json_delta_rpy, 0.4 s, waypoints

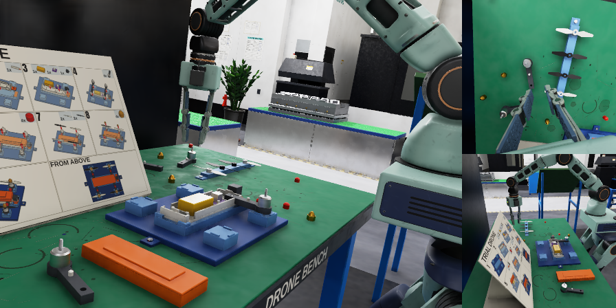R 608 -51 93, -1 1 -100, -93 -38 1, 31. Base. Camera -10 855 287, 47 -86 -21, -85 -50 13

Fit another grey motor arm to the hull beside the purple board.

{"arm": {"position": {"x": 31.1, "y": -23.9, "z": -30.5}, "rotation": {"roll": 0.1, "pitch": -0.5, "yaw": -7.1}}, "base": {"forward": -0.1, "left": -0.2, "turn_left": 0.0}}
